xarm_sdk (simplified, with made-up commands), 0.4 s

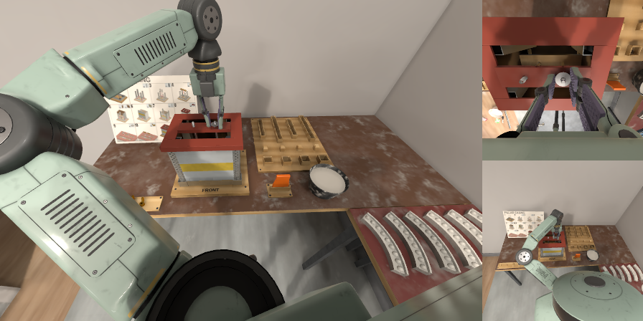R 682 -75 237, 0 0 -100, -26 -96 0, 25. Base. Head -17 47. Camera 232 -24 528, 65 -20 -73, -30 -95 0
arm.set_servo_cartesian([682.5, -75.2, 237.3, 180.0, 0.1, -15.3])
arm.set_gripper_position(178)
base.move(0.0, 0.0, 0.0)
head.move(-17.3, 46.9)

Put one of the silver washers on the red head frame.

arm.set_servo_cartesian([682.4, -75.2, 237.4, 179.9, 0.1, -15.3])
arm.set_gripper_position(286)
